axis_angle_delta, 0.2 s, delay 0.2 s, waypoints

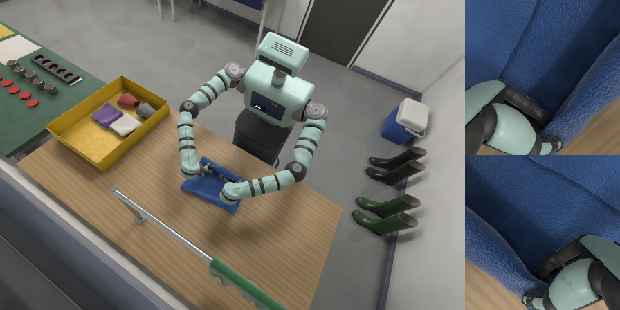R 488 -100 849, -94 1 -34, 34 -1 -94, 7, tips 14 28 105, 18 48 105, 4 47 104. L 482 80 848, -94 1 -34, -34 0 94, 6, tips 13 -29 105, 17 -47 106, 3 -48 105. Base. Camera 928 199 1832, -49 -20 -85, -53 84 10

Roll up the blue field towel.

right position: 0.6 -0.1 -0.4; rotation: -0.23 -0.91 0.34 0.1; gripper: 0.0; thumb: 0.0 1.1 -0.4; index: -0.1 -0.5 -0.2; middle: 0.0 -0.3 -0.1
left position: 0.6 -0.1 -0.3; rotation: 0.20 -0.96 -0.21 0.5; gripper: 0.0; thumb: 0.0 -0.5 -0.1; index: 0.0 0.3 -0.1; middle: 0.0 0.1 0.0
base: 0.0 0.0 0.0
